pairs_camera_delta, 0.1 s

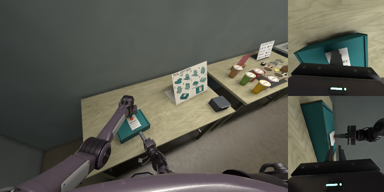R -19 260 756, -50 -56 66, -7 -73 -68, 14. L -107 161 871, -2 63 78, 98 -13 13, 0. Base. Camera 861, 0 -64 -77

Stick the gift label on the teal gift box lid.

R: position x=+0 y=-1 z=+2 | L: position x=+1 y=-1 z=-2 rotation rx=-0.1 ry=+0.2 rz=+0.0 | base forward=+0 left=+0 turn_left=+0.0
